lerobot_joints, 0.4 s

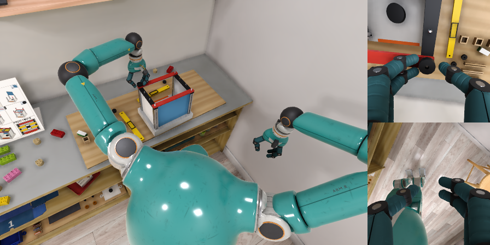R joints -18 139 36 130 127 -63 145, 298 -242 264, 3 1 -100, -6 -100 -1, 31, tips 0 -25 145, 12 23 147, -12 23 147. L joints 106 85 -96 87 -70 86 167, 466 420 261, -1 0 -100, -83 55 1, 31, tips 0 24 146, 12 -23 147, -12 -23 147. Torso joints 487. Base. Camera -240 -3 1001, 59 13 -79, 32 -94 8
{"right_j1.pos": -17.6, "right_j2.pos": 139.0, "right_j3.pos": 36.0, "right_j4.pos": 129.7, "right_j5.pos": 127.3, "right_j6.pos": -62.6, "right_j7.pos": 145.4, "right_grip.pos": 24, "right_thumb_x.pos": 0.0, "right_thumb_y.pos": -24.5, "right_thumb_z.pos": 145.2, "right_index_x.pos": 11.5, "right_index_y.pos": 23.4, "right_index_z.pos": 146.6, "right_middle_x.pos": -11.5, "right_middle_y.pos": 23.4, "right_middle_z.pos": 146.6, "left_j1.pos": 105.7, "left_j2.pos": 85.3, "left_j3.pos": -96.4, "left_j4.pos": 87.3, "left_j5.pos": -70.5, "left_j6.pos": 86.5, "left_j7.pos": 167.3, "left_grip.pos": 24, "left_thumb_x.pos": 0.0, "left_thumb_y.pos": 24.4, "left_thumb_z.pos": 145.5, "left_index_x.pos": 11.5, "left_index_y.pos": -23.4, "left_index_z.pos": 146.9, "left_middle_x.pos": -11.5, "left_middle_y.pos": -23.1, "left_middle_z.pos": 146.7, "t1.pos": 486.9, "forward.pos": 0.0, "left.pos": 0.0, "turn_left.pos": 0.0}

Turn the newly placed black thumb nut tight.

{"right_j1.pos": -17.8, "right_j2.pos": 139.1, "right_j3.pos": 36.0, "right_j4.pos": 129.7, "right_j5.pos": 127.3, "right_j6.pos": -62.5, "right_j7.pos": 145.4, "right_grip.pos": 24, "right_thumb_x.pos": 0.0, "right_thumb_y.pos": -23.8, "right_thumb_z.pos": 145.2, "right_index_x.pos": 11.5, "right_index_y.pos": 22.8, "right_index_z.pos": 146.3, "right_middle_x.pos": -11.5, "right_middle_y.pos": 22.9, "right_middle_z.pos": 145.9, "left_j1.pos": 105.8, "left_j2.pos": 84.9, "left_j3.pos": -97.1, "left_j4.pos": 87.0, "left_j5.pos": -70.4, "left_j6.pos": 86.2, "left_j7.pos": 156.0, "left_grip.pos": 16, "left_thumb_x.pos": 0.0, "left_thumb_y.pos": 17.2, "left_thumb_z.pos": 144.5, "left_index_x.pos": 11.5, "left_index_y.pos": -16.4, "left_index_z.pos": 146.1, "left_middle_x.pos": -11.5, "left_middle_y.pos": -17.1, "left_middle_z.pos": 146.2, "t1.pos": 487.3, "forward.pos": 0.0, "left.pos": 0.0, "turn_left.pos": 0.0}
